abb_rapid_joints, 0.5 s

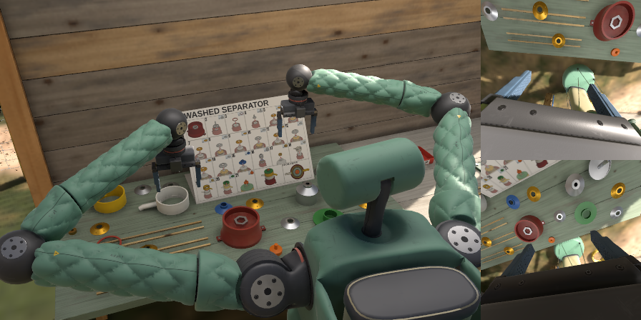R joints 107 30 -88 100 -74 98 -109, 741 -25 407, 0 0 -100, 0 -100 0, 110. L joints 151 79 -126 131 114 -102 51, 491 415 409, 0 0 -100, 0 -100 0, 110. Torso joints 629. Base. Camera -628 406 1199, 83 -14 -54, -17 -98 -2
T_ROB_R: MoveAbsJ [107.2,30.2,-88.1,99.6,-73.7,97.7,-109.2], vmax, fine, tool0;
T_ROB_R: g_MoveTo 110.0;
T_ROB_L: MoveAbsJ [151.5,79.3,-125.6,131.5,114.0,-102.0,51.3], vmax, fine, tool0;
T_ROB_L: g_MoveTo 110.0;
Set_torso [628.5];
Set_base [0.0,0.0,0.0];

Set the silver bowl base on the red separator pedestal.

T_ROB_R: MoveAbsJ [107.1,29.7,-88.2,99.0,-73.8,97.7,-109.4], vmax, fine, tool0;
T_ROB_L: MoveAbsJ [151.2,79.5,-125.7,131.1,113.8,-102.0,50.8], vmax, fine, tool0;
Set_base [18.8,20.7,1.9];
